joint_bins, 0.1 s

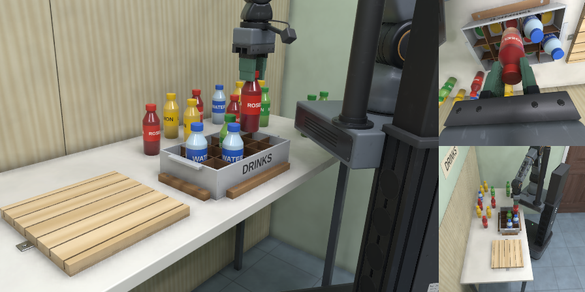R joints -89 9 121 0 49 52, 65 365 259, 0 0 -100, -61 79 0, 28. Torso joints 572. Base. Camera -778 630 388, 92 -21 -33, -21 -98 4

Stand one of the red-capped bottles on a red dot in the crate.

128 133 131 128 120 128 0 128 128 128 128
